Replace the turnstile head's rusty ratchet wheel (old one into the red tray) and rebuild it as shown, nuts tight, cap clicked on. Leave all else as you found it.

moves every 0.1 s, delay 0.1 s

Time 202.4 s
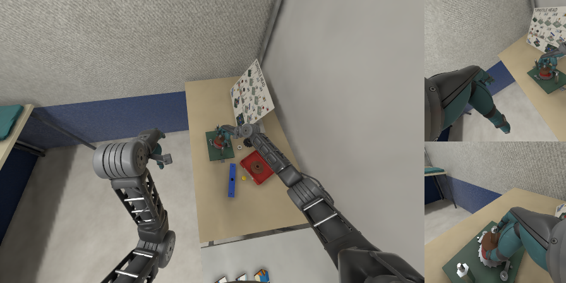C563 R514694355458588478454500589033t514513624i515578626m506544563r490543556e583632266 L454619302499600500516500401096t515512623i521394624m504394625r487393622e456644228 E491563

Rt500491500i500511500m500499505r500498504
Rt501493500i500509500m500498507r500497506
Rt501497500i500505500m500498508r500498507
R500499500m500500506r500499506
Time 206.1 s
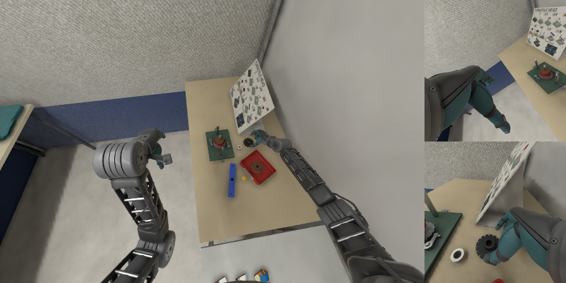C563 R566705358452588505511500599044t515506624i515587626m506543574r490541566e606633248 L454619302499600500516500401096t515512623i521394624m504394625r487393622e456644228 E491563

R496504500t500511500i500490500
R496504500t500501500i500498500
R496504500t500506499i501493499m500500499r500500499
R496505500t500502500i500496500m500500501r500499500
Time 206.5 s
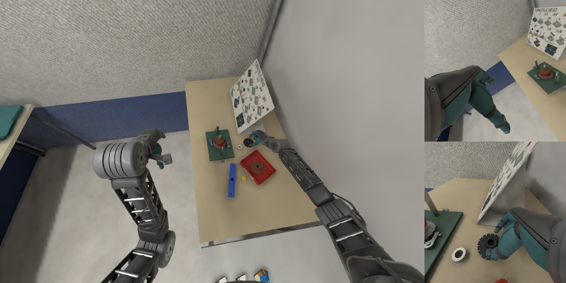C563 R564706358452588505511500599029t515517625i515577626m506543574r490541566e605634249 L454619302499600500516500401096t515512623i521394624m504394625r487393622e456644228 E491563

R497505500t500503500
R497505500t500504499i500495499m500501500
R498504500t500501500i499500500m500501500
R499504500i500501500
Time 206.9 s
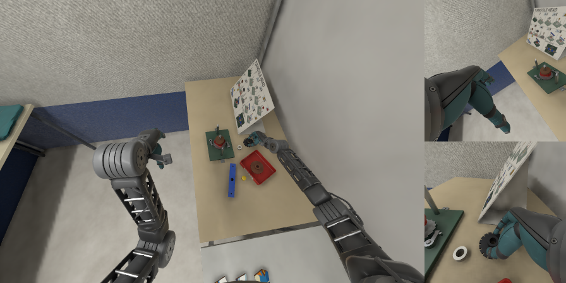C563 R563708358452588505511500599021t515521624i515571625m506544574r490540566e603634249 L454619302499600500516500401096t515512623i521394624m504394625r487393622e456644228 E491563

R500504501500501500500
R500504501
R500500499500500500500m500499500
hold
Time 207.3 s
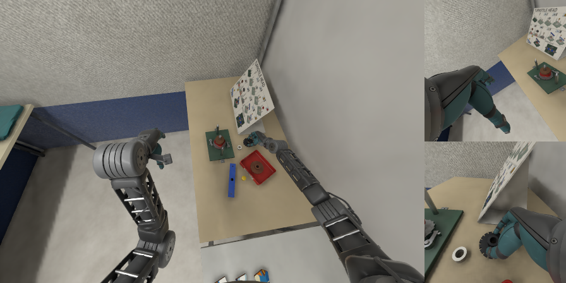C563 R563709359452588506512500599023t516520624i516573625m506544574r490540566e602635250 L454619302499600500516500401096t515512623i521394624m504394625r487393622e456644228 E491563

hold
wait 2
Rt499499500
R500500501
hold
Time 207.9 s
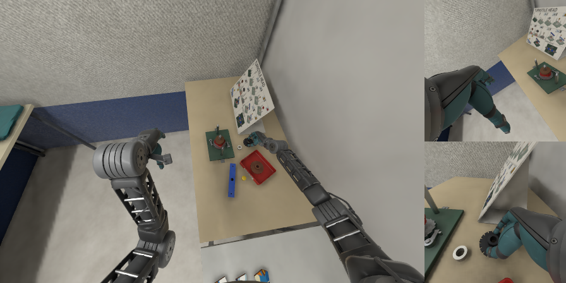C563 R563709358452588506512500599023t516520624i515573626m506543574r490540566e603635249 L454619302499600500516500401096t515512623i521394624m504394625r487393622e456644228 E491563

R500499500
Rt499500500
hold
hold
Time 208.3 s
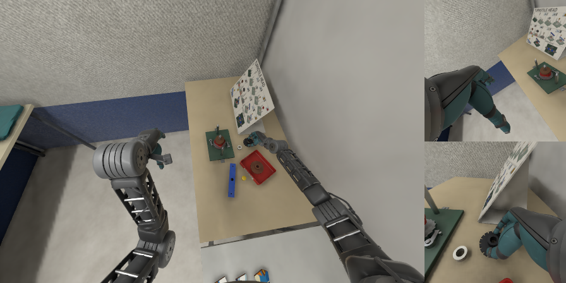C563 R563709358452588506512500599024t515520624i515573626m506543574r490540566e603634249 L454619302499600500516500401096t515512623i521394624m504394625r487393622e456644228 E491563

Rt500502500i499497500
Rt501505500i500495500
Ri500494500
Rt500504500i500494500
Rt500504500i500494500
Rt500504500i500494500
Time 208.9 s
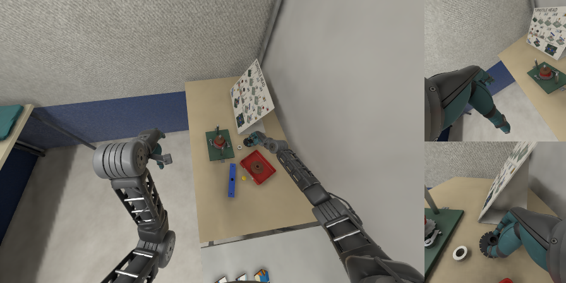C563 R563709358452588506512500599016t515524624i515568626m506543574r490540566e603634249 L454619302499600500516500401096t515512623i521394624m504394625r487393622e456644228 E491563

Rt500504500i500494500
Rt500501500i500497499
Rt500508498i501491497m500500499r500501499
Rt501515496i502485495m500500497r500500497
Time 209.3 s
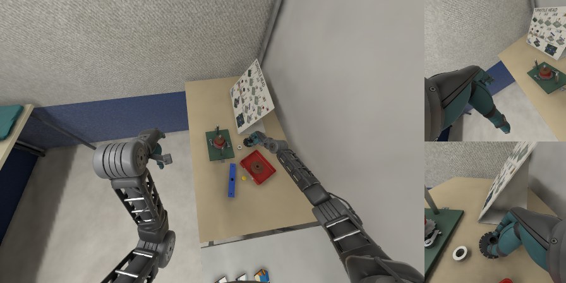C563 R563709358452588506512500599013t515526625i515564626m506543574r490540566e603634249 L454619302499600500516500401096t515512623i521394624m504394625r487393622e456644228 E491563

Rt502518494i503483494
R500495500t502518495i503483494m500500497r500500497
R500488500m500500497r500500497
R500475500t501517495m500500497r500500497
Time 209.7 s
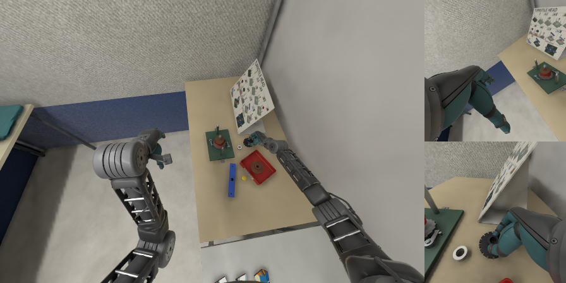C563 R563708358452588506512500599011t515527624i515563625m506543571r490540563e603634249 L454619302499600500516500401096t515512623i521394624m504394625r487393622e456644228 E491563

R500463500m500500497r500500497
R497456500500499500500
R492455500500497500500m500500497r500501497
R479462499500493500500
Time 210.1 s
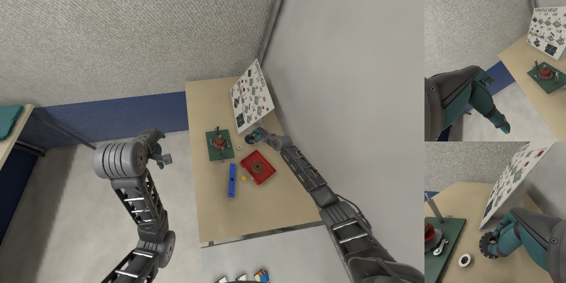C563 R563695358452588506511500599011t515527624i516563625m507543568r490540559e608633247 L454619302499600500516500401096t515512623i521394624m504394625r487393622e456644228 E491563

R467470498500488500500
R455476498500484500500m500500497r500501499
R449478498500482500500
R446478498500481500500
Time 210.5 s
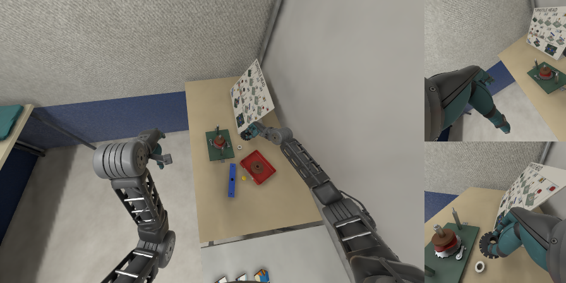C563 R551682357452588499497500600011t515527624i516563625m507544565r490541557e609631250 L454619302499600500516500401096t515512623i521394624m504394625r487393622e456644228 E491563

R446479497500481500500m500501499r500501499
R447479497500481500500
R448479497500482500500
R456485498500484500500
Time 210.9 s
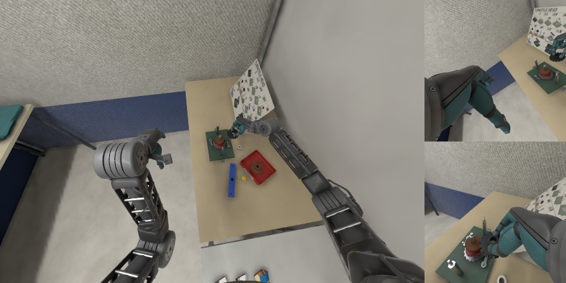C563 R529674356454588487472500596011t515527624i516563625m507544563r490542556e601629259 L454619302499600500516500401096t515512623i521394624m504394625r487393622e456644228 E491563

R465495499500488501500
R479508499499492500500
R488516499
R496515500500499500500
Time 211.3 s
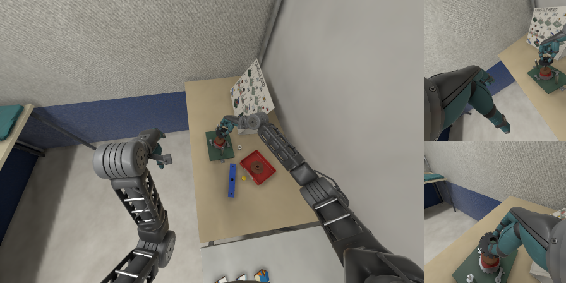C563 R515671355457588479455500589011t515527624i516563625m507544563r490543556e593628266 L454619302499600500516500401096t515512623i521394624m504394625r487393622e456644228 E491563

R499508500
hold
hold
hold
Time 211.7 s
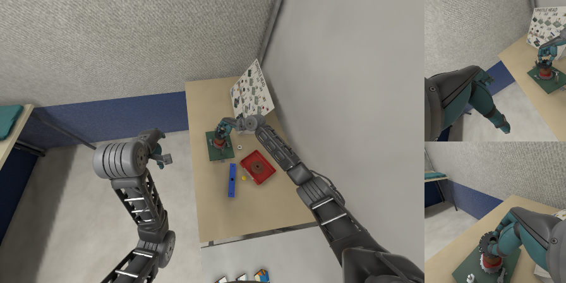C563 R514675355457588478454500589011t515527624i516563625m507544563r490543556e591629266 L454619302499600500516500401096t515512623i521394624m504394625r487393622e456644228 E491563

R501503501t503518495m500501500r500501500
R501505501
R500506501
R500506500
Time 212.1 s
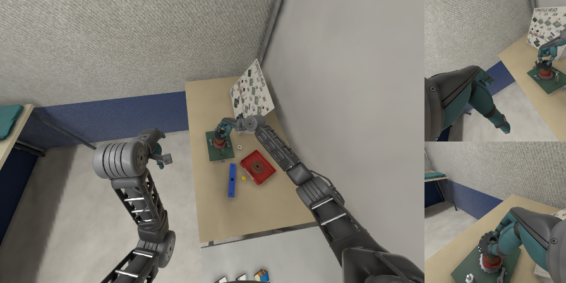C563 R514676355457588478454500589012t516527624i516563625m507545563r490543556e590629266 L454619302499600500516500401096t515512623i521394624m504394625r487393622e456644228 E491563

R500506500
R500506500
R499506500
R500506500
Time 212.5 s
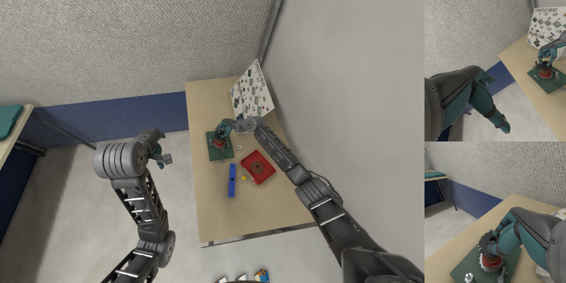C563 R514679355457588478454500589012t516527624i516563625m507545563r490543556e590630266 L454619302499600500516500401096t515512623i521394624m504394625r487393622e456644228 E491563

R500506500
R501505500
R500503500
hold
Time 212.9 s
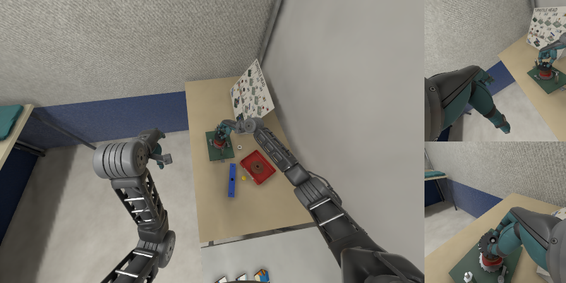C563 R514681355457588478454500589012t516527624i516563625m507545563r490543556e589630266 L454619302499600500516500401096t515512623i521394624m504394625r487393622e456644228 E491563

hold
R500507500
R500514500
R500518500
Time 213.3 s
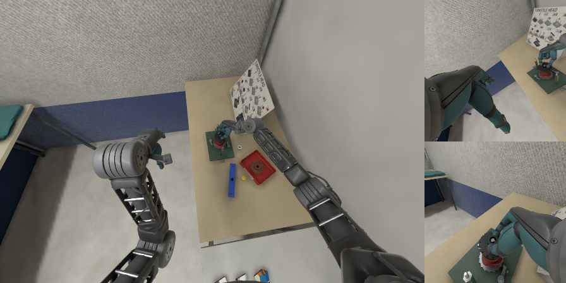C563 R514683355457588478454500589012t516527624i516563625m507545563r490543556e589630266 L454619302499600500516500401096t515512623i521394624m504394625r487393622e456644228 E491563

R499516500
R500513501
R500510500
hold
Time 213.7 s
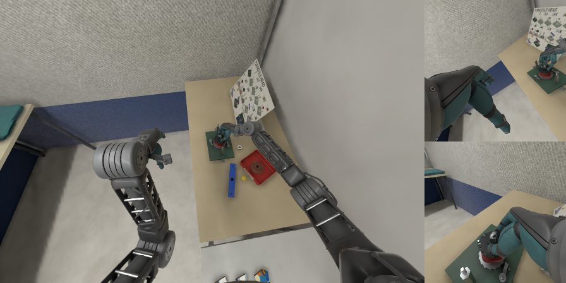C563 R514689355457588478454500589012t516527624i516563625m507545563r490543556e586631265 L454619302499600500516500401096t515512623i521394624m504394625r487393622e456644228 E491563

Rt501518495
hold
hold
Rt500509498i501491498
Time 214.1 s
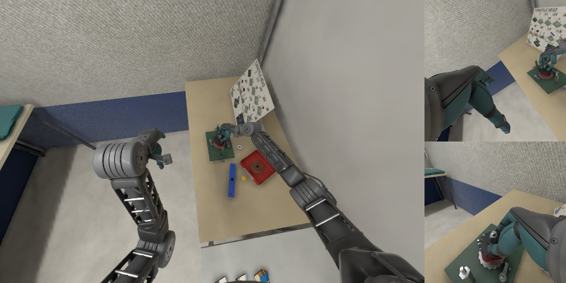C563 R514690355457588478454500589012t516527624i516563625m507545563r490543556e586631265 L454619302499600500516500401096t515512623i521394624m504394625r487393622e456644228 E491563

Rt501500500i500499500
Rt501498500i500502500
Rt500496500i500504500
Rt500492500i500510500m500500502r500499502
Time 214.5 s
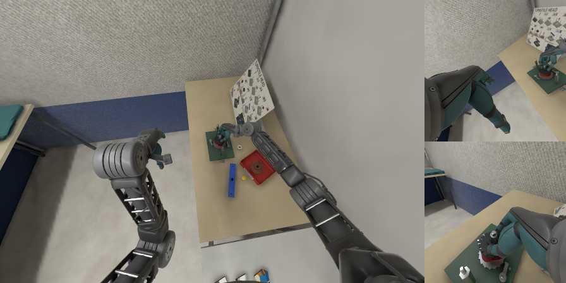C563 R514690355457588478454500589015t516525624i515565626m507545563r490543556e586631265 L454619302499600500516500401096t515512623i521394624m504394625r487393622e456644228 E491563

Rt499492500i500510500m500498506r500499505
Rt500496500i500506500m500498507r500499505
Rm500499508r500499505
Rt500501500m500500506r500499505
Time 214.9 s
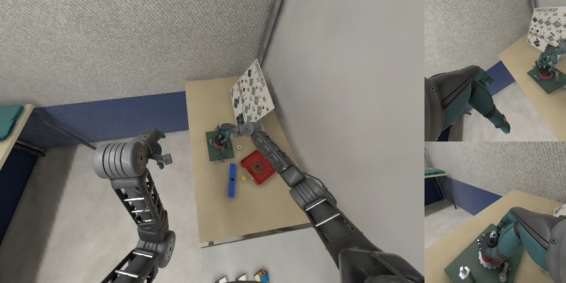C563 R514690355457588478454500589025t515518624i515574626m507543569r490542561e586631265 L454619302499600500516500401096t515512623i521394624m504394625r487393622e456644228 E491563

Rr500498504
R500495500r500499503
R500485500
R501472500
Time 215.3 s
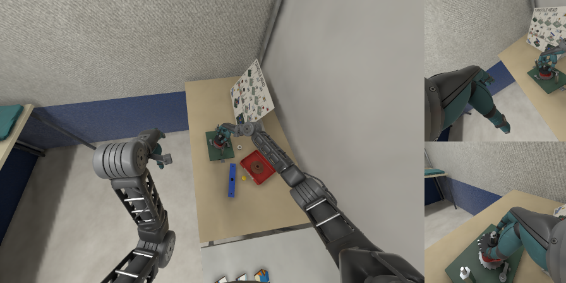C563 R514688355457588478454500589025t515519624i515574626m507544574r490540565e586631265 L454619302499600500516500401096t515512623i521394624m504394625r487393622e456644228 E491563

R501461501
R502460500
R504467499
R510483498
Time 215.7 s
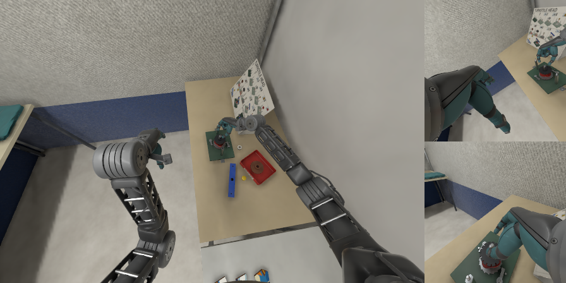C563 R514674355457588479454500589025t515519624i515574626m507544574r490541566e590629266 L454619302499600500516500401096t515512623i521394624m504394625r487393622e456644228 E491563

R517498498
R525513497e515499493
R532523496
R538530495
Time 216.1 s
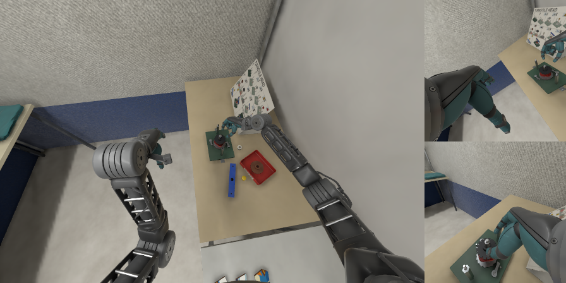C563 R522674354458588478454500589025t515519624i515574626m507544574r490541566e595628264 L454619302499600500516500401096t515512623i521394624m504394625r487393622e456644228 E491563

R540533495
R540534495500499500500
R540533495
R536534495
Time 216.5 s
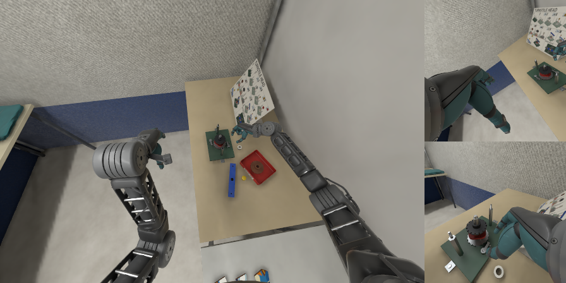C563 R538687352457588478454500589025t515519624i515574626m507544574r490541566e600629260 L454618302499600500516500401096t515512623i521394624m504394625r487393622e456644228 E491563

R531536496
R521534497
R511528499
R504519500
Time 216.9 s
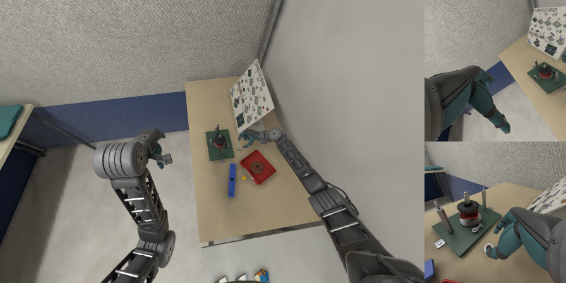C563 R549701351457588478453500588025t515519624i515574626m507544574r490541566e600631258 L454619302499600500516500401096t515512623i521394624m504394625r487393622e456644228 E491563

hold
hold
hold
hold
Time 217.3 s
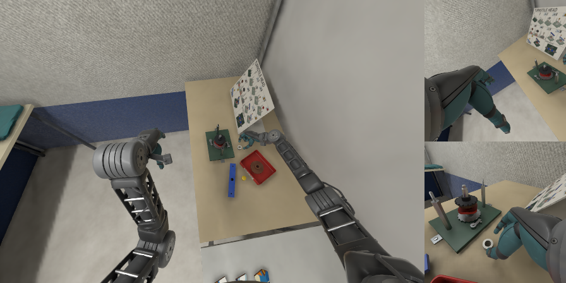C563 R549704351458588478453500588025t515519624i515574626m507544574r490541566e598632258 L454619302499600500516500401096t515512623i521394624m504394625r487393622e456644228 E491563

R499501500
R499502499
R498503499
R497504498
R497505498
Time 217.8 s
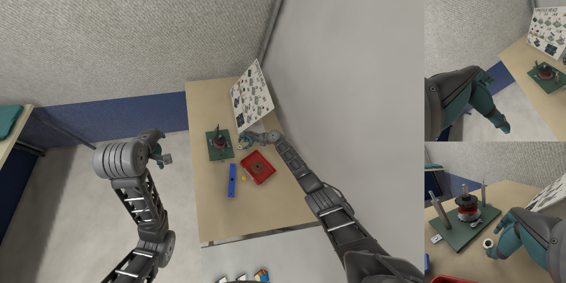C563 R549705350458588478453500589025t515519624i515574626m507544574r490541566e597632258 L454619302499600500516500401096t515512623i521394624m504394625r487393622e456644228 E491563

R497505498
R497505498
R497505499
R497505498
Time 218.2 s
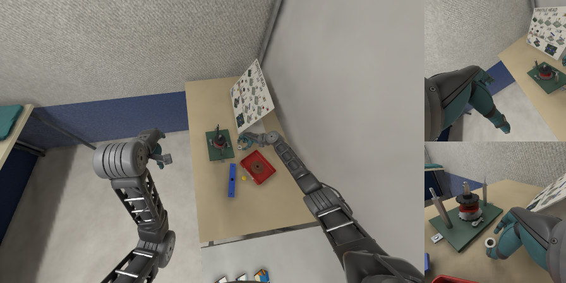C563 R548707350458588478453500589025t515519624i515574626m507544574r490541566e596633258 L454619302499600500516500401096t515512623i521394624m504394625r487393622e456644228 E491563

R497504499
R498504498
R498504499
R499504499
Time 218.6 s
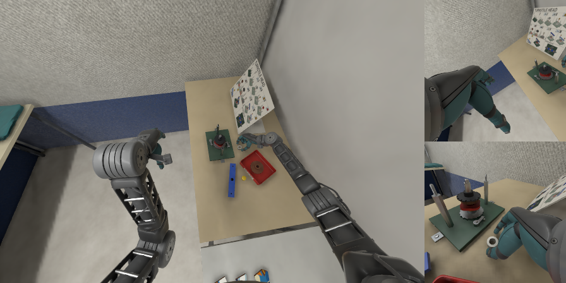C563 R547708349458588478453500588025t515519624i515574626m507544574r490541566e595633258 L454619302499600500516500401096t515512623i521394624m504394625r487393622e456644228 E491563

R499504500
R500504500
R500504500
R500500500t499501500
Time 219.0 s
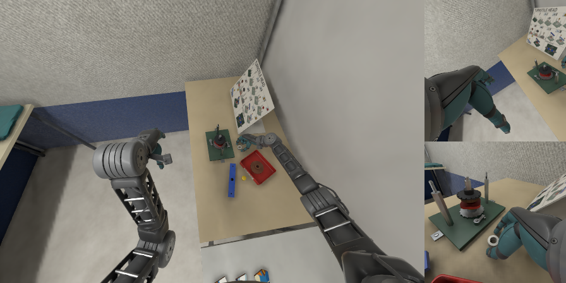C563 R546710349458588478454500589025t516519624i515574626m507544574r490541566e594633258 L454618302499600500516500401096t515512623i521394624m504394625r487393622e456644228 E491563

hold
hold
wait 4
R500499500t499501500
hold
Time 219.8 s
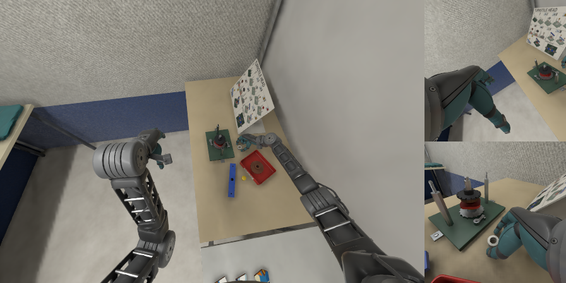C563 R546710349458588478453500589024t515519624i515574626m507544574r490541566e594633258 L454619302499600500516500401096t515512623i521394624m504394625r487393622e456644228 E491563

hold
hold
Rt501505500i500494500
hold
Rt500505500i499494500
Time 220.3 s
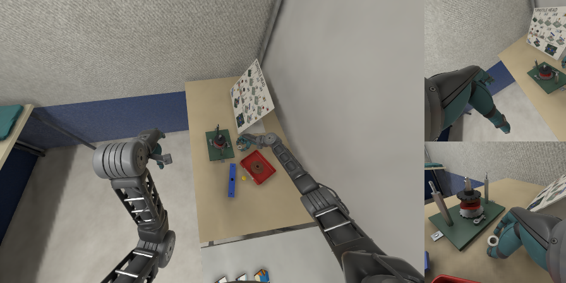C563 R546710349458588478453500588020t515522624i515571626m507544574r490541566e594633258 L454618302499600500516500401096t515512623i521394624m504394625r487393622e456644228 E491563

Rt500504500i500494500
Rt500504500i500494500
Rt500504500i501493500
Rt500502500i500496499
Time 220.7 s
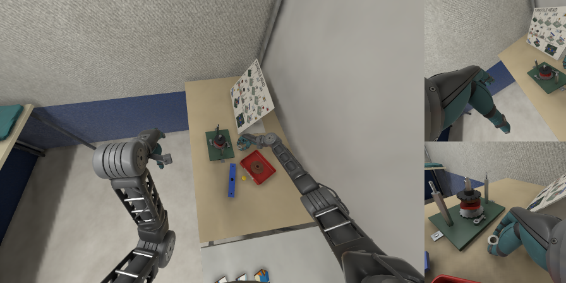C563 R546710349458588478453500589013t515527625i515565626m507544574r490541566e594633258 L454618302499600500516500401096t515512623i521394624m504394625r487393622e456644228 E491563

Rt500507498i501491497m499500499r500500499
Rt501513496i502487495m500500497r500500497
Rt501516495i502486495
R500497500m500500497r500500497
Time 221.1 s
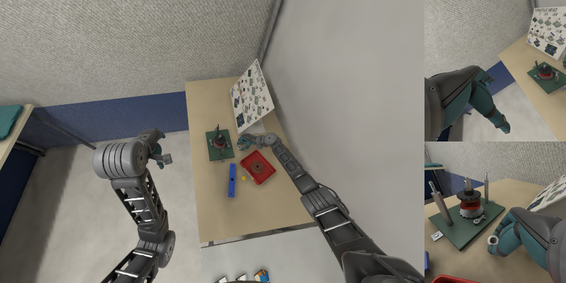C563 R546710349458588478453500588012t515527624i515563625m506544572r490541564e594633258 L454619302499600500516500401096t515512623i521394624m504394625r487393622e456644228 E491563

R500492500i502486496m500500497r500500497
R500482500t501515496m500500497
R500471499m500500497r500500497
R496463500
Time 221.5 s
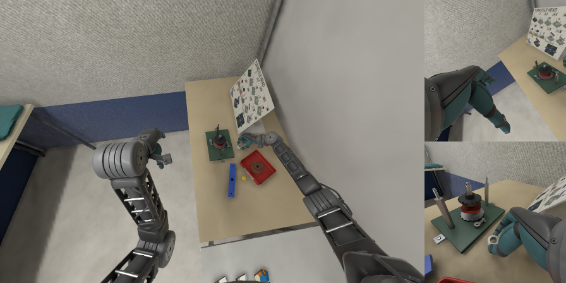C563 R546705349458588478453500589011t515528624i515563626m507544569r490541561e596633257 L454619302499600500516500401096t515512623i521394624m504394625r487393622e456644228 E491563

R489461502m500500497r500501497
R478463504499500501500
R469466507
R461468507m500500497r500501498
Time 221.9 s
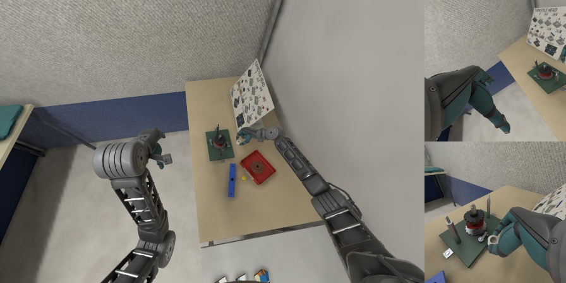C563 R541690350457588478454500589011t515528624i515563626m507544566r490542557e602631256 L454619302499600500516500401096t515512623i521394624m504394625r487393622e456644228 E491563

R458468508
R459469508
R461470508
R465477507
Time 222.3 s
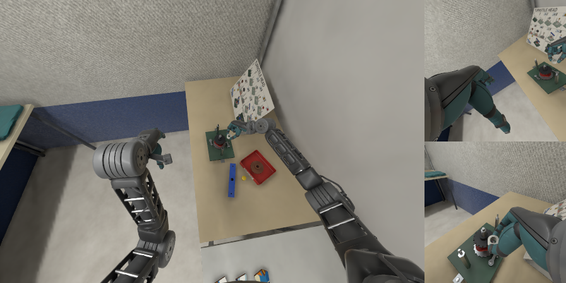C563 R524678353457588477454500589011t515528624i515563626m507544563r490542556e597630262 L454619302499600500516500401096t515512623i521394624m504394625r487393622e456644228 E491563

R473487505
R482500503
R490509502
R496512501
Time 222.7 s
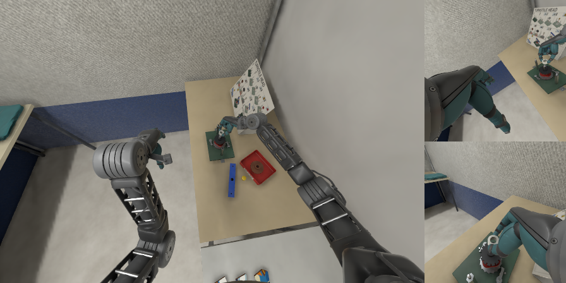C563 R514674355457587477454500589011t515528624i515563626m507544563r490542556e591629266 L454619302499600500516500401096t515512623i521394624m504394625r487393622e456644228 E491563

R498508500
hold
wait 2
R501501500
R501503499
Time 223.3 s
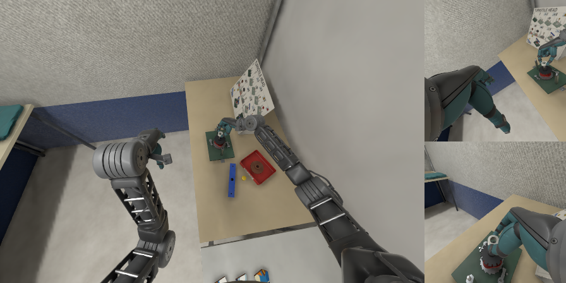C563 R514676355457587477453500589011t515528624i515563626m507544563r490542556e589629266 L454619302499600500516500401096t515512623i521394624m504394625r487393622e456644228 E491563

R501505499
R501506499
R500506500
R500505500
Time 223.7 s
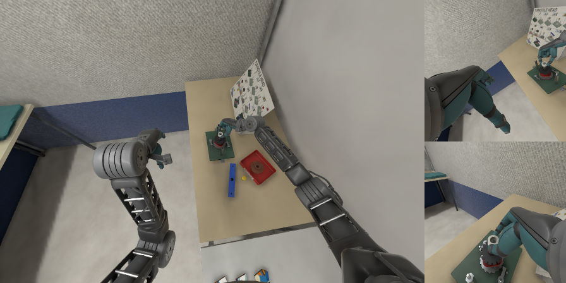C563 R514678355457587477454500589011t515528624i515563626m507544563r490542556e589630266 L454619302499600500516500401096t515512623i521394624m504394625r487393622e456644228 E491563

R500505500
R500506500
R500506500
R500505500
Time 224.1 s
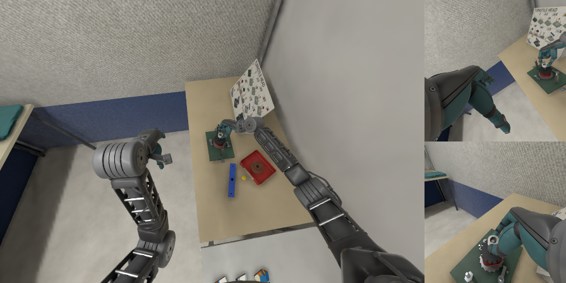C563 R514680355457587477454500589011t515528624i515563626m507544563r490542556e589630266 L454619302499600500516500401096t515512623i521394624m504394625r487393622e456644228 E491563

R500505500
R500506500
R500506500
R500506500
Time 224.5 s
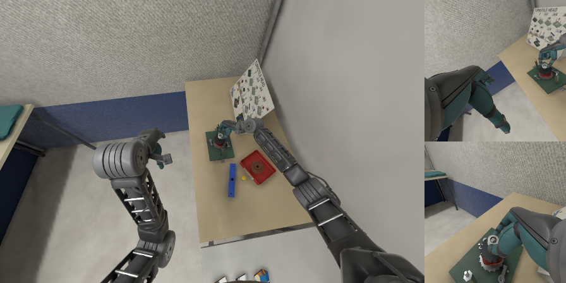C563 R514682355457587477454500589011t515528624i515563626m507544563r490542556e588631265 L454619302499600500516500401096t515512623i521394624m504394625r487393622e456644228 E491563

R500505500
R500506500
R500506500
R500506500
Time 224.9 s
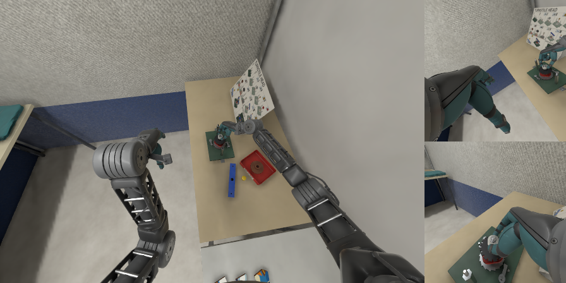C563 R514685355457587477453500589011t515528624i515563626m507544563r490542556e587631265 L454619302499600500516500401096t515512623i521394624m504394625r487393622e456644228 E491563

R500505500
R500505501
R500504501
R500500500
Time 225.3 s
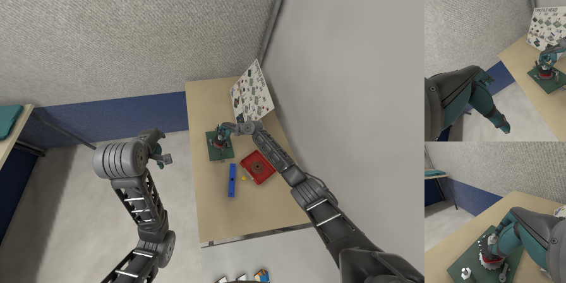C563 R514687355457587477454500589011t515528624i515563625m507544563r490542556e586631265 L454619302499600500516500401096t515512623i521394624m504394625r487393622e456644228 E491563

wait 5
Rt501513497i502487496m500501500r500501500
Rt501506499i501494499
Rt500499500i500501500m500499500r500499500
Rt500498500i500503500m500499500r500499500
